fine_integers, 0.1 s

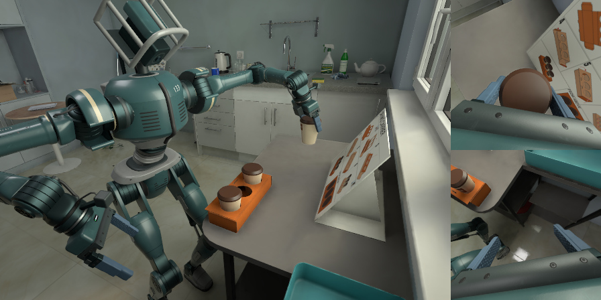R 397 -320 165, 32 47 -82, 83 -56 0, 110. L 428 485 217, 19 38 -91, 88 -47 -1, 82. Base. Camera 837 -448 589, -63 64 -44, 73 68 -5
39736,-32028,16496,-24371,-12902,-7667,10977,42830,48481,21727,-24542,-14708,-5288,8229,0,0,0

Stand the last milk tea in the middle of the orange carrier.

39733,-32048,16490,-24378,-12928,-7656,10977,41762,43227,21811,-24492,-14736,-5174,7844,-4,-7,-3
